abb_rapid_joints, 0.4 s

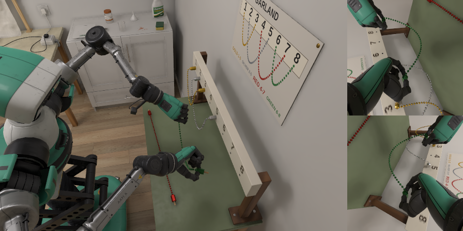R joints 141 63 -122 116 68 -40 -23, 609 -221 204, 70 -36 -62, 37 92 -12, 4, tips 18 33 107, 18 59 108, 6 45 63, -10 43 56, -22 42 51. L joints 130 36 -109 110 58 -53 2, 610 49 204, 69 37 -62, -38 92 13, 4, tips 18 -33 107, 20 -59 108, 6 -45 63, -10 -43 56, -22 -42 51. Torso joints 171. Base. Camera 473 -562 869, 10 67 -73, 99 -17 -2
T_ROB_R: MoveAbsJ [141.3,63.4,-122.2,116.3,68.4,-40.4,-22.9], vmax, fine, tool0;
T_ROB_R: g_MoveTo 4.2;
T_ROB_R: Set_thumb [18.4,33.1,106.6];
T_ROB_R: Set_index [18.1,59.4,107.6];
T_ROB_R: Set_middle [6.5,45.1,62.7];
T_ROB_R: Set_ring [-9.8,42.7,55.8];
T_ROB_R: Set_little [-21.9,41.9,51.0];
T_ROB_L: MoveAbsJ [130.3,35.7,-108.8,109.6,58.2,-52.9,2.2], vmax, fine, tool0;
T_ROB_L: g_MoveTo 3.8;
T_ROB_L: Set_thumb [18.3,-33.1,106.5];
T_ROB_L: Set_index [20.0,-59.1,108.0];
T_ROB_L: Set_middle [6.5,-44.8,63.0];
T_ROB_L: Set_ring [-10.0,-43.0,55.7];
T_ROB_L: Set_little [-21.7,-41.8,50.9];
Set_torso [171.2];
Set_base [0.0,0.0,0.0];

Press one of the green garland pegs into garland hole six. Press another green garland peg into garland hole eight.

T_ROB_R: MoveAbsJ [139.8,69.3,-117.9,103.1,105.6,-39.5,-72.9], vmax, fine, tool0;
T_ROB_R: g_MoveTo 0.0;
T_ROB_R: Set_thumb [20.2,52.1,95.3];
T_ROB_R: Set_index [22.2,42.6,97.3];
T_ROB_R: Set_middle [6.5,44.3,63.4];
T_ROB_R: Set_ring [-9.9,42.9,55.5];
T_ROB_R: Set_little [-21.4,41.5,51.3];
T_ROB_L: MoveAbsJ [128.8,23.7,-104.5,95.6,70.2,-44.2,-14.1], vmax, fine, tool0;
T_ROB_L: g_MoveTo 0.0;
T_ROB_L: Set_thumb [18.9,-50.9,95.5];
T_ROB_L: Set_index [21.3,-42.1,97.1];
T_ROB_L: Set_middle [6.5,-44.9,63.0];
T_ROB_L: Set_ring [-10.1,-43.3,55.4];
T_ROB_L: Set_little [-21.0,-41.0,51.8];
Set_torso [170.2];
Set_base [0.1,0.0,0.0];
